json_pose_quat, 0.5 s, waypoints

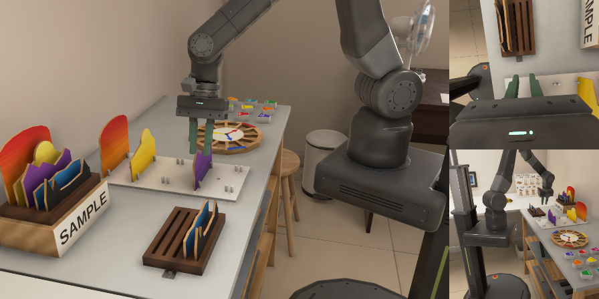R 355 348 942, -12 28 -95, 92 39 0, 22. Base. Camera -205 981 1344, 55 -71 -43, -79 -61 0
{"arm": {"position": [0.355, 0.348, 0.942], "rotation": [0.130, -0.545, -0.824, -0.085], "gripper": 0.022}, "base": [0.000, 0.000, 0.000]}

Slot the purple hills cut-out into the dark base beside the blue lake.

{"arm": {"position": [0.417, 0.269, 0.930], "rotation": [0.132, -0.544, -0.824, -0.085]}}
